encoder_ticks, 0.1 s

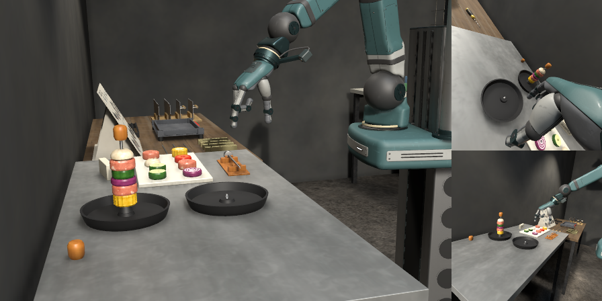R joints -34 5 118 20 0, 464 293 1022, 0 1 -100, 83 56 0, 58, tips 15 -3 124, 15 96 125, 6 44 75. Torso joints 569. Base. Camera 536 1433 1200, -1 -98 -21, -100 2 -3
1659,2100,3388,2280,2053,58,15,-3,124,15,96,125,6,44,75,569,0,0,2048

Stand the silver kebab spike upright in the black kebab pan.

1706,2073,3422,2274,2038,41,15,10,124,15,83,125,6,44,74,569,0,0,2048
